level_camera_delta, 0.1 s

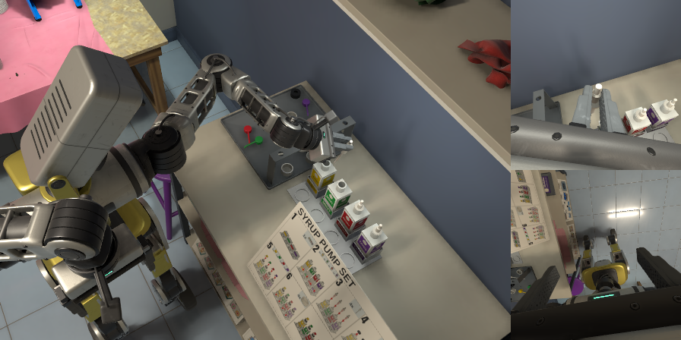R -191 716 234, 0 100 0, -79 0 -62, 110. L 282 981 710, 84 50 22, 10 25 -96, 12. Base. Camera 1302, 3 84 54, 100 -4 0

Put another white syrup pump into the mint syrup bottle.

R500500500 L509493477475487493488 B500500500
